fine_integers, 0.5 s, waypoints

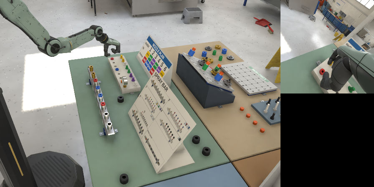R 747 38 66, 4 0 -100, 99 -13 4, 18, tips 22 30 129, 23 82 130, 8 53 89, -14 48 80. Base. Camera -339 -1176 977, 60 52 -61, 67 -74 3
74670,3845,6551,23422,20523,412,1793,2238,3035,12881,2310,8222,13026,816,5254,8930,-1353,4826,7966,0,0,0

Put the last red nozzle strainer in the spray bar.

74692,3797,2836,23426,20523,405,1084,2238,3535,12881,2310,7722,13026,817,5254,8940,-1352,4820,8009,-8,2,-1
